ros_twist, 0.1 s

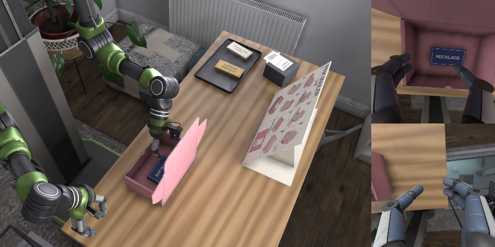R 471 -270 939, 24 0 -97, 0 -100 0, 39, tips 0 -28 145, 12 27 147, -12 28 147. L 495 80 903, 23 0 -97, 0 -100 0, 84, tips 0 51 146, 12 -51 147, -12 -50 147. Base. Camera 850 -451 1900, -28 53 -80, 86 51 3

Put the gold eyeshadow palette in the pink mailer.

right_twist: {linear: {x: 0.000, y: 0.000, z: 0.000}, angular: {x: 0.00, y: 0.00, z: 0.00}}
right_gripper: {position: 0.039}
right_thumb: {thumb_x: 0.000, thumb_y: 0.000, thumb_z: 0.000}
right_index: {index_x: 0.000, index_y: 0.000, index_z: 0.000}
right_middle: {middle_x: 0.000, middle_y: 0.000, middle_z: 0.000}
left_twist: {linear: {x: -0.011, y: 0.227, z: 0.004}, angular: {x: 0.08, y: 0.00, z: 0.20}}
left_gripper: {position: 0.075}
left_thumb: {thumb_x: 0.000, thumb_y: 0.000, thumb_z: 0.000}
left_index: {index_x: 0.000, index_y: 0.000, index_z: 0.000}
left_middle: {middle_x: 0.000, middle_y: 0.000, middle_z: 0.000}
cmd_vel: {linear: {x: 0.000, y: 0.000}, angular: {z: 0.00}}
